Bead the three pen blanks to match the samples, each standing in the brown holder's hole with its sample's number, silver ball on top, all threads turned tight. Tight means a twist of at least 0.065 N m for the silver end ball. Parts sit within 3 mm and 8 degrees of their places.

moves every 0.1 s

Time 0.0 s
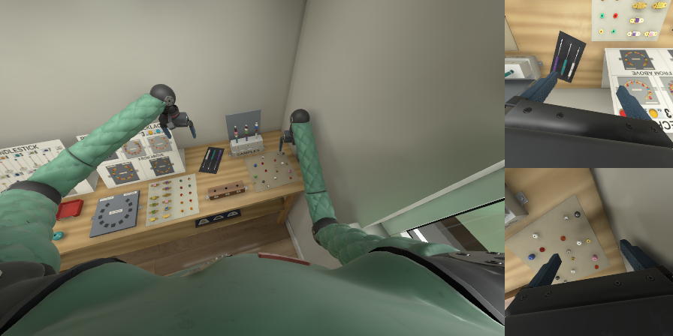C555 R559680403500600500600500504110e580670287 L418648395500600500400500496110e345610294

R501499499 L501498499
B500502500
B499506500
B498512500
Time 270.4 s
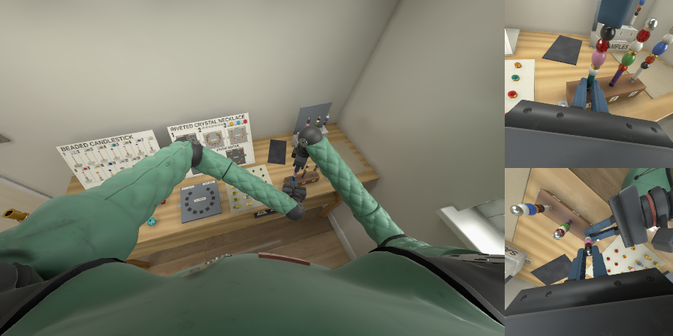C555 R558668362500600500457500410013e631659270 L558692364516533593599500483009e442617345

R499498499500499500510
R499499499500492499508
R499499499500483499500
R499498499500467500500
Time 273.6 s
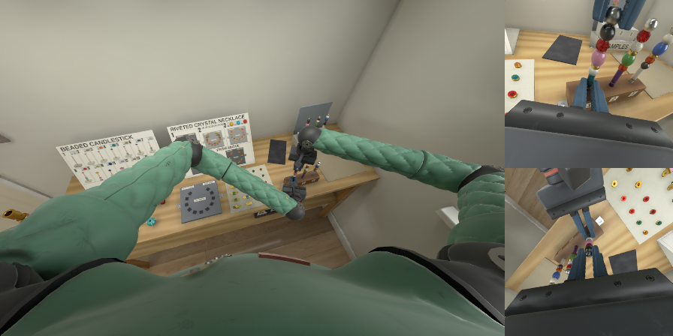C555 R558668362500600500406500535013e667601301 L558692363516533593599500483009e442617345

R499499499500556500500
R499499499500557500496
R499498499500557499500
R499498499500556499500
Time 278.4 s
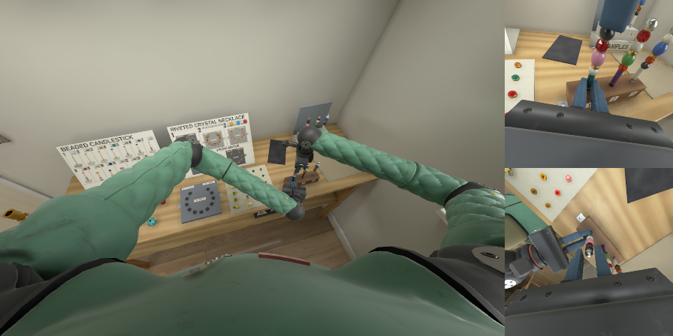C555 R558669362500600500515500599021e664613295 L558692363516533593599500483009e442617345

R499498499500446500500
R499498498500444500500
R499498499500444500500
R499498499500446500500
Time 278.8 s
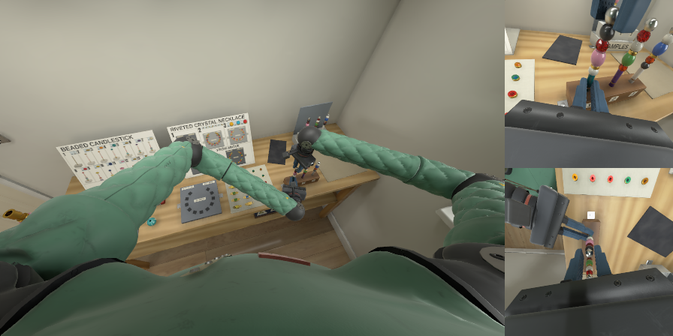C555 R558669362500600500440500580021e666607299 L558692363516533593599500483009e442617345

R499498499500446500500
R499498499500446500500
R499498499500444500500
R499499499500452500488
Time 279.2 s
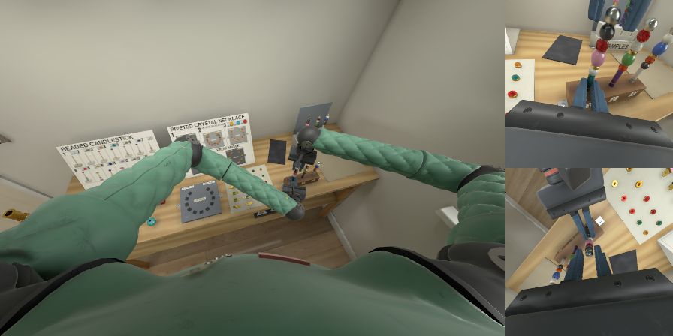C555 R558669362500600500401500516021e667601302 L558692363516533593599500483009e442617345

R499499499500488500500e500495504
R499498499500529500500
R499498499501552500500
R499498499501557500500
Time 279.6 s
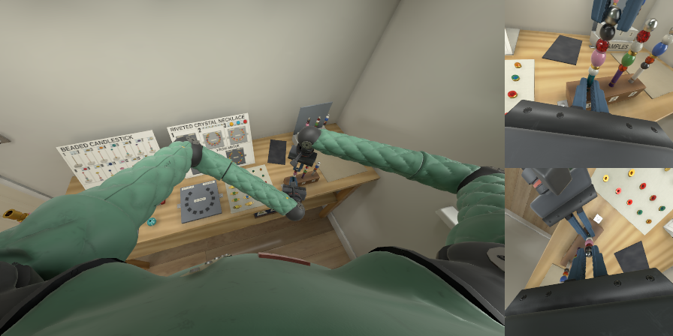C555 R558669362500600500415500552013e667602301 L558692363516533593599500483009e442617345

R499498499500557500500
R499498499499557500500
R499498499500556500500
R499498499500556499500
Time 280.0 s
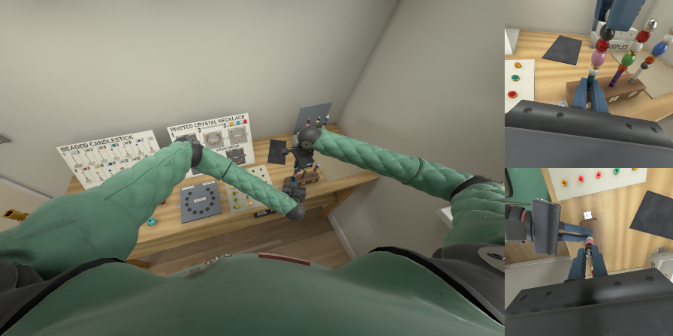C555 R558669362500600500478500598013e666608298 L558692363516533593599500483009e442617345

R499498498500557500500
R499498498500556500500
R499499498500555500500
R499498499500556500500
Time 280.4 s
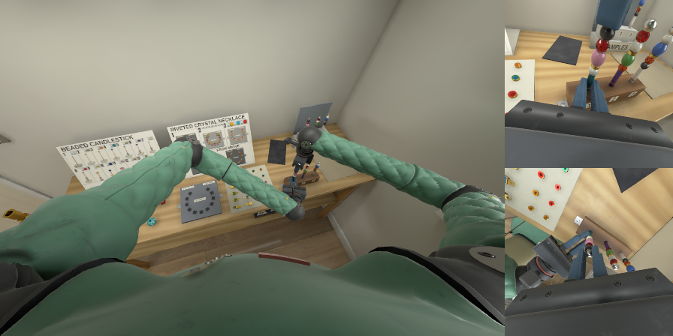C555 R558669362500600500547500589013e664616294 L558692363516532593599500483009e442617345

R499498499500556500500e492517494
R499498499500556500500
R499498499500556500500
R499498499500556500500
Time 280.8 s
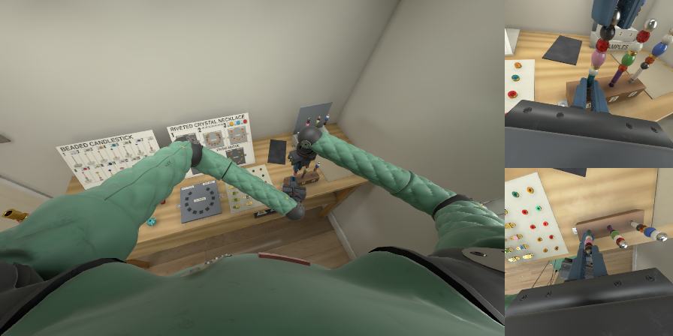C555 R558669362500600501598500519013e660623290 L558692363516533593599500483009e442617345

R499498498499556500500
R499498498500556500500
R499499499500556500500
R499499499500557500500
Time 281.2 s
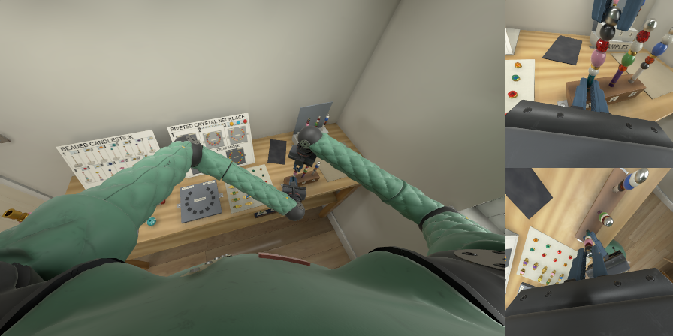C555 R558669362500600500588500452013e655633284 L558692363516533593599500483009e442617345

R499498499500557500500
R499498499500557500500
R499498499500555500500e474528487
R499499499500556499500
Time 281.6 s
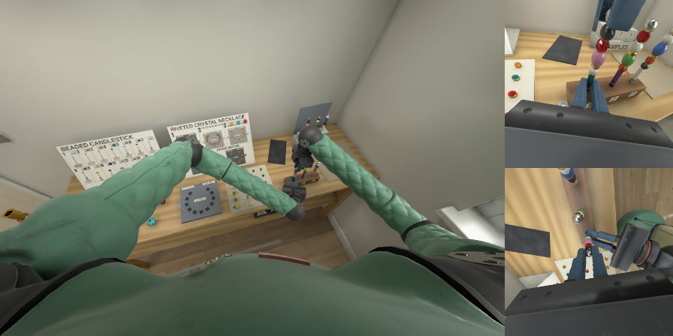C555 R558669362499600500527500404013e646645277 L558692363516533593599500483009e442617345

R499499498500557499500
R498499498500553500500e465530486
R499498499500535500500
R499498499
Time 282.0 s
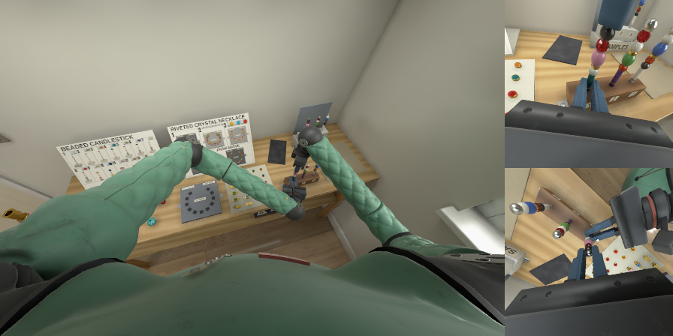C555 R558669362500600500458500409013e634656271 L558692364516533593599500483009e442617345

hold
hold
R499498499500500500500
R499498499500499500510
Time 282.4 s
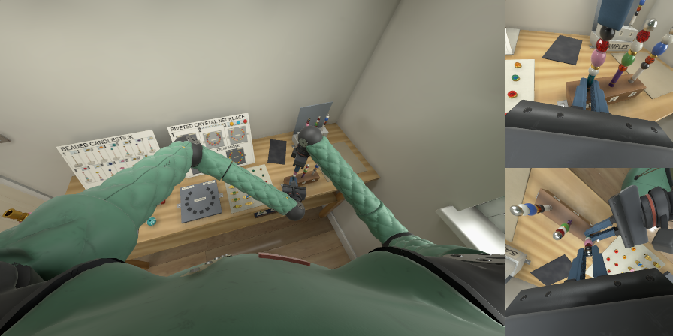C555 R558669362500600500457500410013e634656271 L558692363516533593599500483009e442617345

R498498499500492500508
R498499499500483500500
R499499499500467500500
R500498499500453500500e530471519
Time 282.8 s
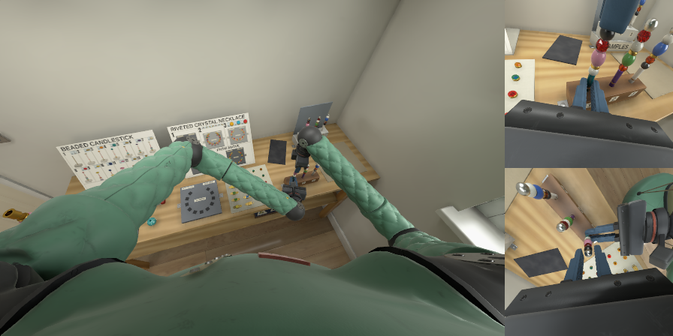C555 R558669362500600500490500401021e638653273 L558692364516533593599500483009e442617345

R500498499500447500500
R500498499500446500500
R499498499500445500500
R499498499500445500500
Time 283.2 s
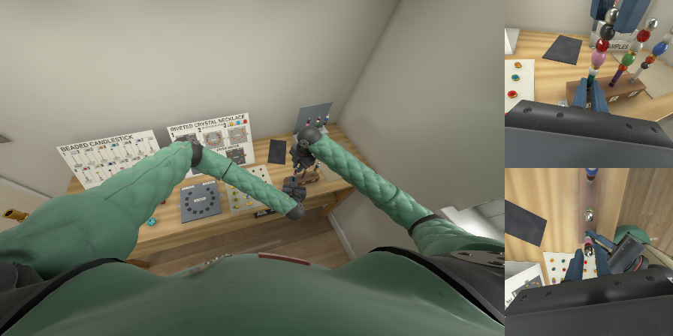C555 R558669362501600500562500422021e650640281 L558692363516533593599500483009e442617345

R499498499500445500500
R499498499500446501500
R499498499500445501500
R499498499500445500500
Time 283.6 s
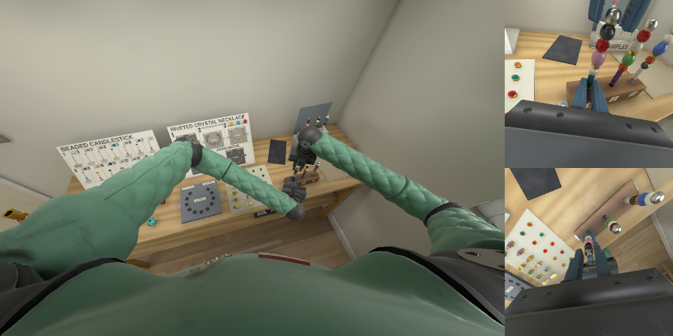C555 R558669362500600500599500488021e657629286 L558692363516533593599500483009e442617345

R499498498500446500500
R498498498500446500500
R499499499500446500500
R499498499500445500500e508478514
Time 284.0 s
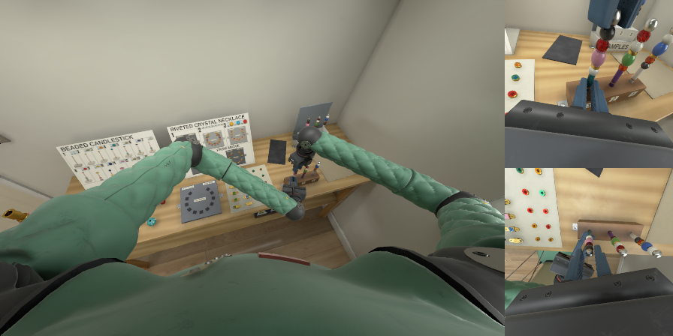C555 R558669362500600500580500560021e662620291 L558692363516533593599500483009e442617345

R499498499500445500500
R499498499500444500500
R499499499500445500500
R500498499500445500500
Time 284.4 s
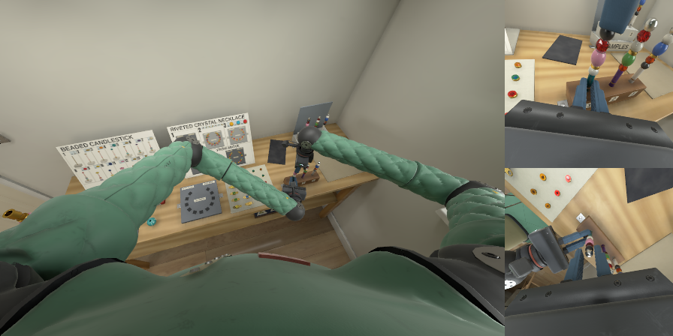C555 R558669362500600500514500599021e665612295 L558692363516533593599500483009e442617345

R499498499500445500500
R498498499500446500500
R499499499500445500500
R499498499500444500500
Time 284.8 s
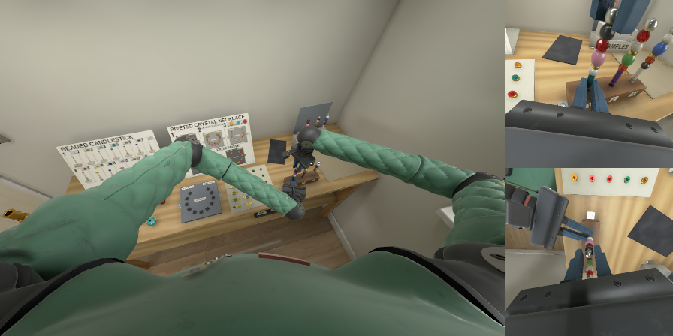C555 R558669362500600500441500581021e666606299 L558692363516533593599500483009e442617345

R499498499500444500500
R499498499501444500500
R500498499501445500500
R499498499500453500488
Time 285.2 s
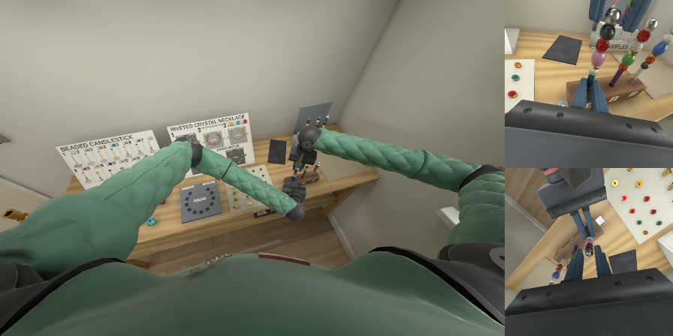C555 R558669362500600500403500525021e668600302 L558692363516533593599500483009e442617345

R498499498500489500500
R498498499500529500500
R499499498500551500500e497511496
R499499499500557500500
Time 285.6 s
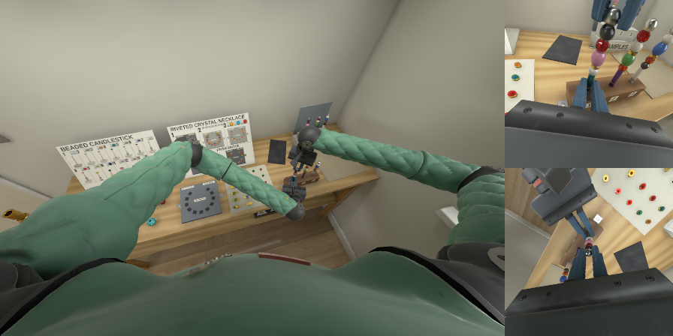C555 R558669362500600500414500551013e667602301 L558692363516533593599500483009e442617345

R499499498500557500500
R499499498500558500500
R499499498499556500500
R499499499499557500500
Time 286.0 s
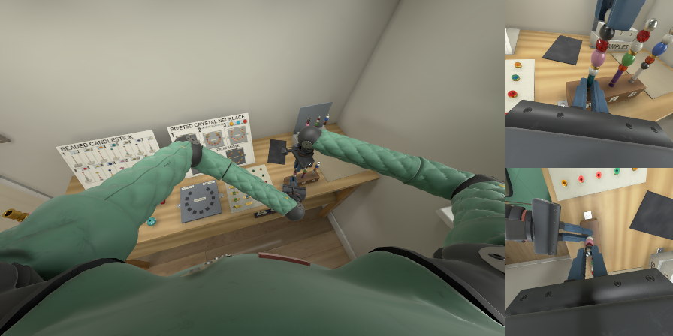C555 R558669362499600500478500598013e666607298 L558692363516533593599500483009e442617345

R499499499500557499500
R499499499500556499500
R499499499500556500500
R499499499500556500500
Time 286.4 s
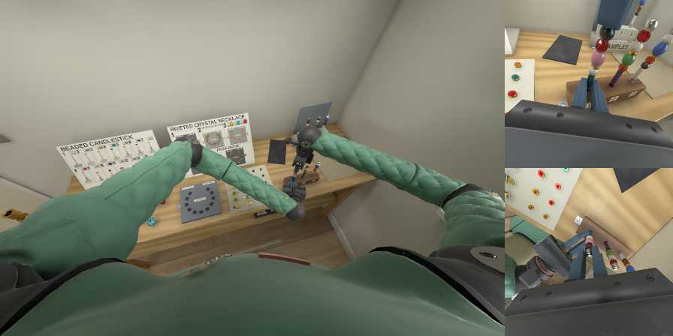C555 R558669362500600500555500584013e664615294 L558692363516533593599500483009e442617345

R499499499500557500500
R499499499500556500500e491518492
R499499499500556500500
R499499499500557500500
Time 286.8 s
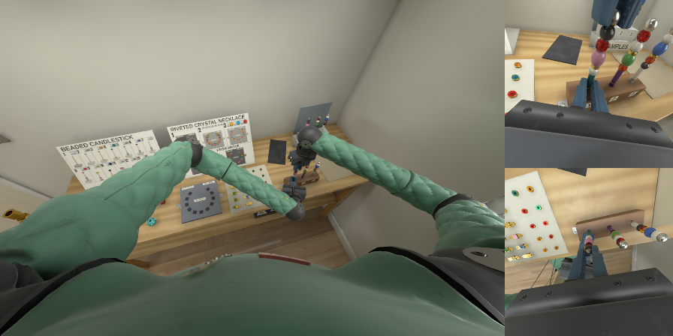C555 R558669362500600500596500529013e661622290 L558692363516533593599500483009e442617345

R499499499500556500500
R499499499500556500500
R499499499500558499500
R499499498500557499500
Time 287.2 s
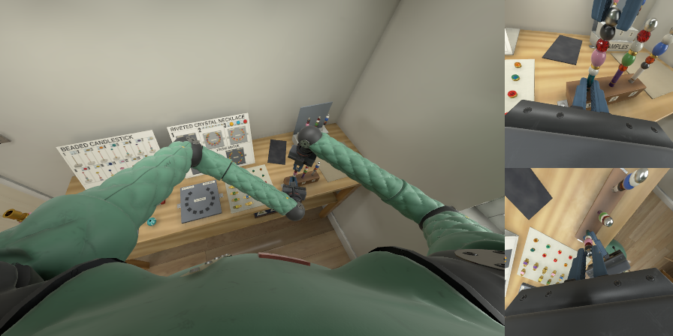C555 R558669362500600500582500442013e655632285 L558692363516533593599500483009e442617345

R499499499500556500500e481526488
R499499499500555500500
R499499499500556500500
R499499498500557499500
